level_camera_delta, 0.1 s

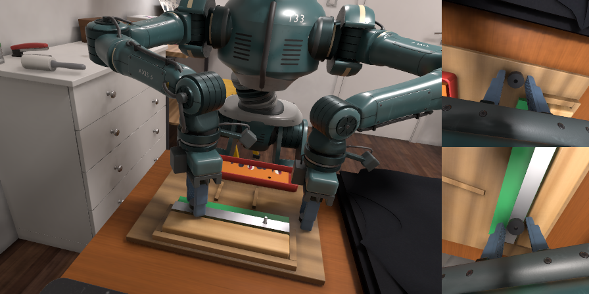R -18 345 434, 1 100 0, 36 -1 -93, 36. L 199 371 444, 0 100 0, -20 0 -98, 35. Base. Camera 400, 4 46 89, 100 -8 0

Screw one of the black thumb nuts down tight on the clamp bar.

R500500500500443500500 L500499500 B500500500
